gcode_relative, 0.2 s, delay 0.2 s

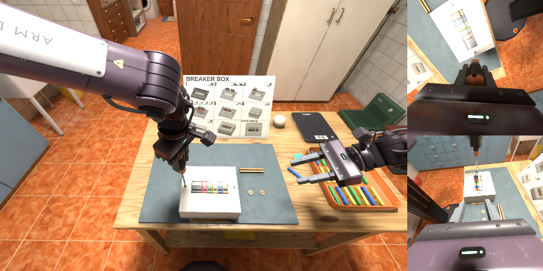R 380 -263 233, 1 86 -51, 100 -1 1, 46. L 402 68 241, 0 0 -100, -86 50 0, 33. Base. Camera 132 -2 651, 67 1 -74, 1 -100 0

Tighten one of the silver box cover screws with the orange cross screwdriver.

T2 G91 G1 X0.0 Y0.0 Z0.0 A0.0 B0.0 C0.0 S0.5
